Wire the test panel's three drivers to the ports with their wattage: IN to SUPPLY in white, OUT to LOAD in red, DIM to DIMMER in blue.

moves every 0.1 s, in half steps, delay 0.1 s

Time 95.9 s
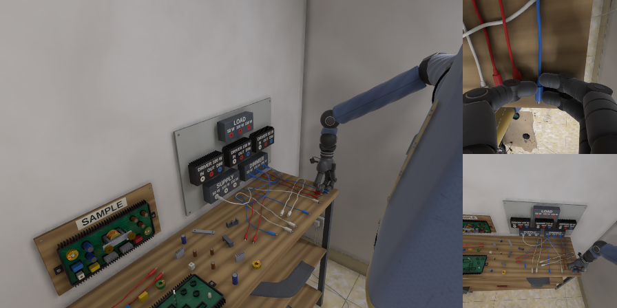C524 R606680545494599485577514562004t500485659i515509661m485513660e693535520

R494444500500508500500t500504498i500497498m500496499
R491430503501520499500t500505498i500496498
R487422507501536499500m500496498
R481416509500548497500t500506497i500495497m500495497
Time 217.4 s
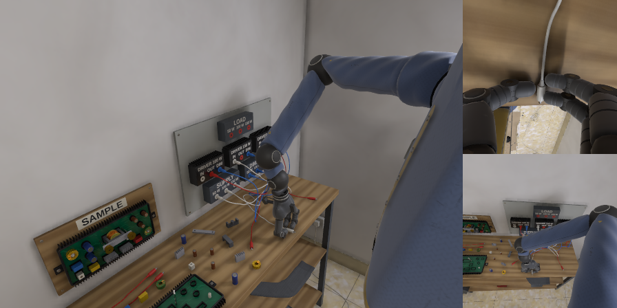C524 R548681475518598512558480579010t500483658i515515660m485515660e589532529

Rt500504500i500495500m500502500
Rt500501500i500495500
Rt500498500i500495500
Rt500502499i500498499m500496499
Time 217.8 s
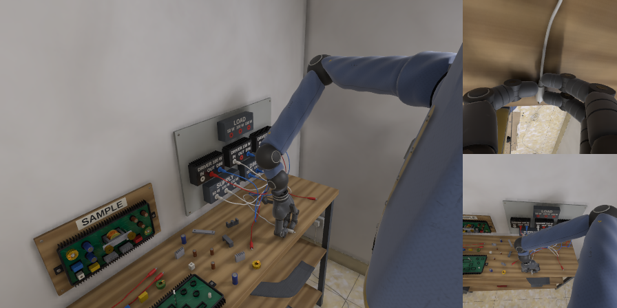C524 R548681475518598512558480579005t500486658i515511661m485516660e589532529

Ri500499498
Rt500503499
R503488497
R503472497i500498499
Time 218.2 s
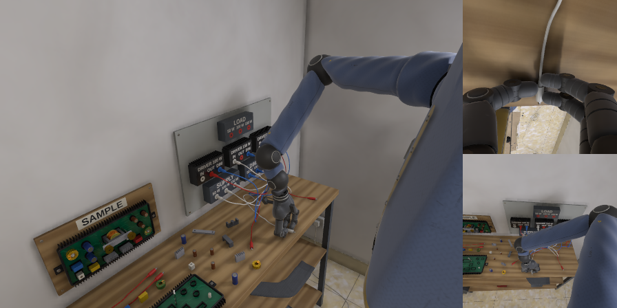C524 R548681475518598512558479579004t500486658i515510660m485514660e589531529

R505452493500504500500t500503499
R508438488500508500500
R510420485499516501500t500504498i500496498m500496498
R515406478499524501500e538442509
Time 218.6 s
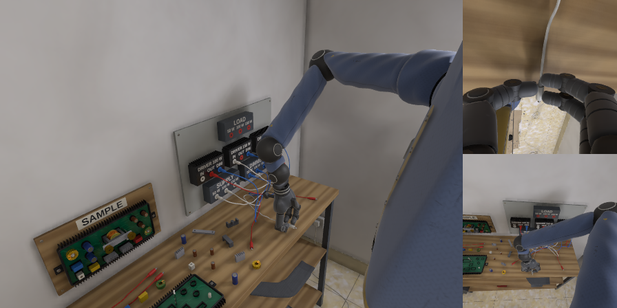C524 R549671474518598511562480576004t500486658i515510660m485514660e593524530

R519394474499530501500t500505497e541434506
R521386470497534500500e549430506
R521380467497536500500t500506497i500495498m500495498e558432506
R521380467497540500500e561434504
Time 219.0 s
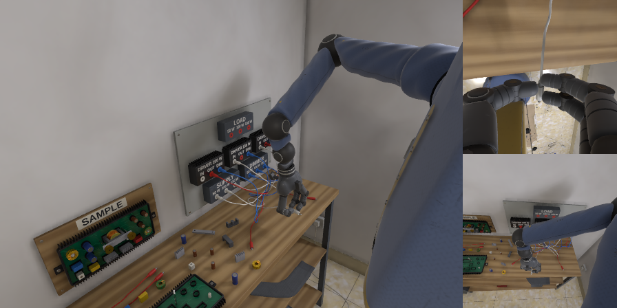C524 R553651469518598506576482563004t500486658i515510660m485514660e600512531

R520382465496544501500t500507496i500494497m500494497e565436500
R517382465497546503500e569438498
R514386465497552503500t500508495i500493496m500493496e574442497
R507390466497556503500e571448494
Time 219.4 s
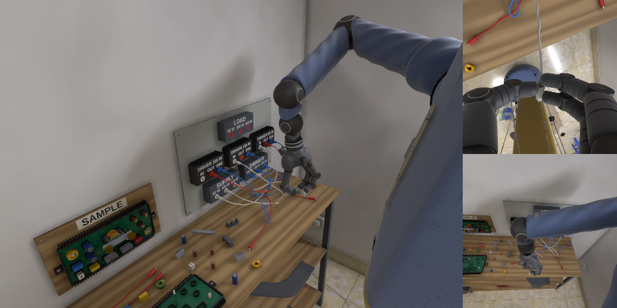C524 R557626463517599499592485537003t500486659i515510660m485514660e613498531

R498396469497562503500t500509495i500492496m500492496e568456494
R491404473497568506500e568462491
R478418479498572507500t500510494i500492495m500491496
R465432486500576506500
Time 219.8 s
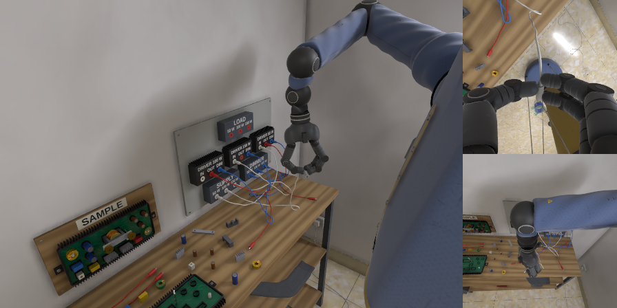C524 R557601456509599491598490486003t500486659i515510660m485514660e629485528

R449452492500578506500t500512493i500491495m500490495e519490496
R439470499501576507500e503494497
R429490506503576506500i500490494e486500502
R423504511503574506500t500513492i500489494m500489494e469508502
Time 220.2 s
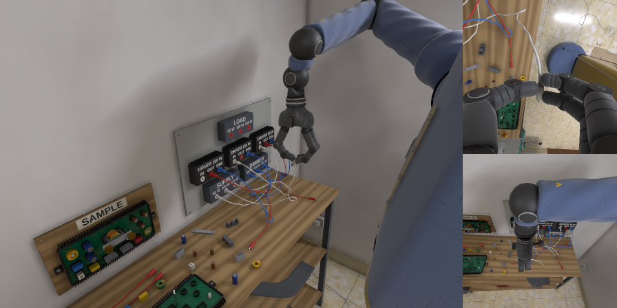C524 R545593456499599490575494434003t500486659i515510660m485514660e627482527

R417518517504570507500e455514501
R414526522505568506500e443514501
R413536526507566505500t500515491i500488493m500487494
R411542528507562505500
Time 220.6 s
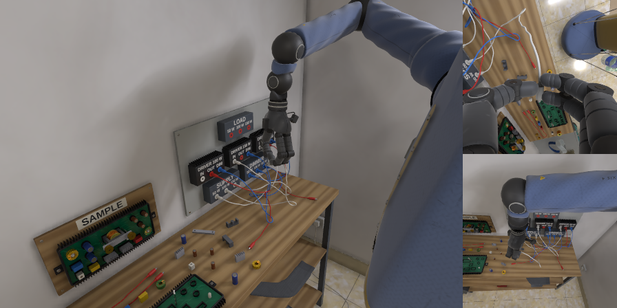C524 R529597460493600494537497407003t500486659i515510661m485514660e617483527

R410548529506560503500
R411550533506558503500t500516489i500486492m500486492e422528493
R411552536507556502500e418528488
R412552538507554502500t500517488i500486491m500485491e420534487
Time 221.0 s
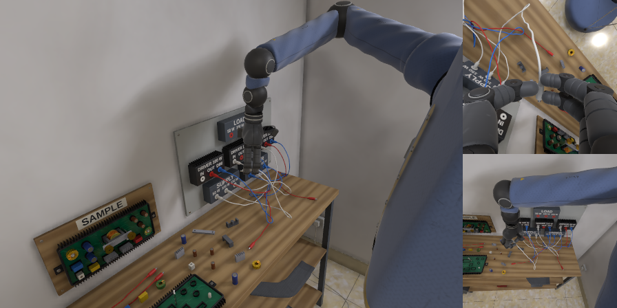C524 R509607468492600501492501400003t500487659i515510661m485514661e599488526

R412554541507554502500e421538486
R413554542507552502500t500518487i500485490m500484491e426538484
R422548542507546502500e431538482
R432542541506540500500e441536484
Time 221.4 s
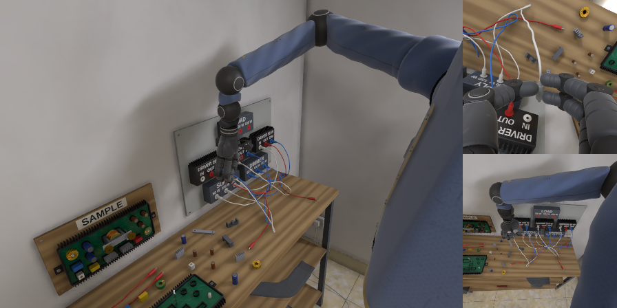C524 R490619477495600508454505412003t500487659i515510661m485514661e580495522

R443530536504530502500t500519487i500484490m500483491e455530487
R455522531504518502500
R468514524t500520486i500483489m500482490
R480508516501502501500
